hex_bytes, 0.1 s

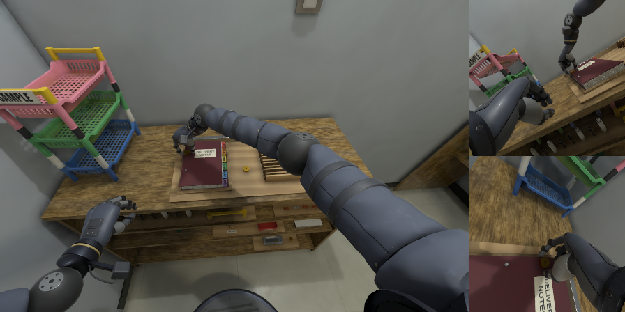R -188 550 513, 0 100 0, -91 0 42, 9, tips 1 30 124, 30 62 126, 7 45 70, -10 42 61, -22 40 55. L -292 510 241, 7 82 57, 7 56 -82, 8, tips 15 -35 124, 21 -58 126, 4 -58 125, -12 -59 122, -28 -61 109. Base. Head -8 48. Camera 612, 0 75 66, 100 0 0

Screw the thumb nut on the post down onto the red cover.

800800800800800800FFF84284A7FD7D97B77F1800800800800800800800800800800800800800800800EA5800800800800800800800800800800800800800800800800800800800800
